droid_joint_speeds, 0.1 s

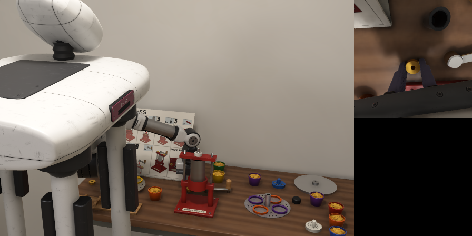R joints -18 94 113 83 83 68 -72, 775 -205 14, 0 0 -100, 16 -99 0, 26. Torso joints 680. Base. Camera -791 -505 874, 92 21 -33, 23 -97 1

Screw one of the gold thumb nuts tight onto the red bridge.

[-0.02, 0.07, -0.04, 0.04, -0.04, 0.05, -0.05, 1.00, 0.001, 0.000, 0.000, 0.00]
